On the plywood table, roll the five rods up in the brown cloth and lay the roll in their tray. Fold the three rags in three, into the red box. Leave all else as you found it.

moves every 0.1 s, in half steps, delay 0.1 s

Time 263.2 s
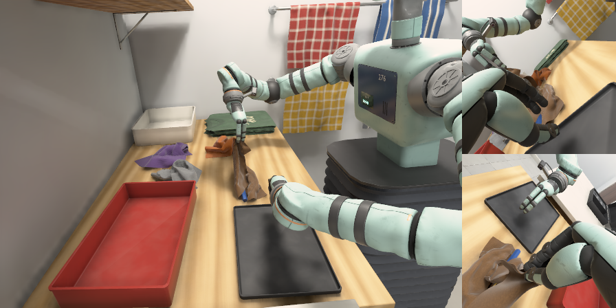C526 R506579447500600500512500401000t511533605i518540605m503541605e541560525 L527603398494586550510550414024t512479604i518442605m504442605e585560312

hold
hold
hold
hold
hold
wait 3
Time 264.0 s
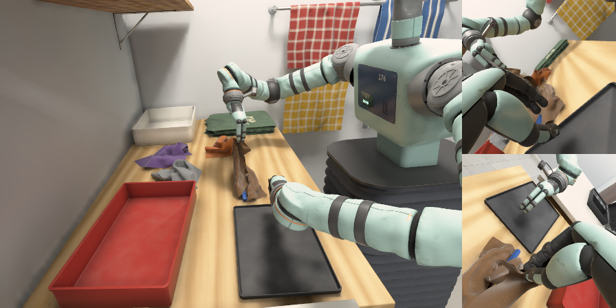C526 R506579447500600500512500401000t511533605i518540605m503541605e541560525 L527603398494586550510550414024t512479604i518442605m504442605e585560312

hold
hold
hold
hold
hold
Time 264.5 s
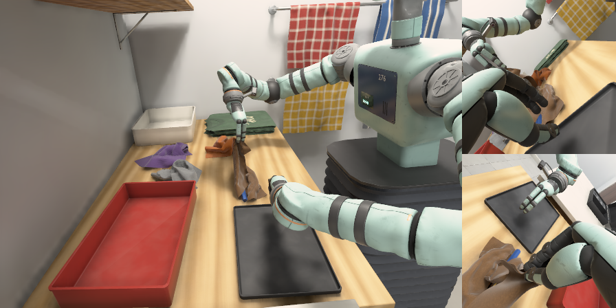C526 R506579447500600500512500401000t511533605i518540605m503541605e541560525 L527603398494586550510550414024t512479604i518442605m504442605e585560312

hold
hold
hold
R504494501
R509490501
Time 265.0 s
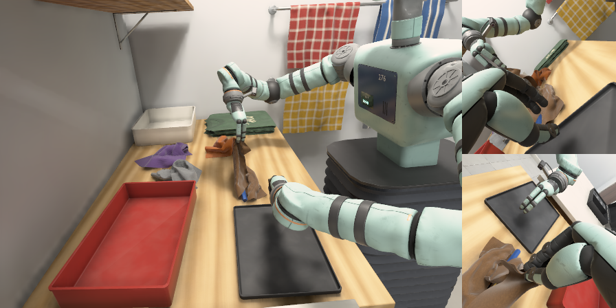C526 R506579447500600500512500401000t511533605i518540605m503541605e541560525 L527603398494586550510550414024t512479604i518442605m504442605e585560312

R513488502
R514486500
R514484500
R516484501
R516486501
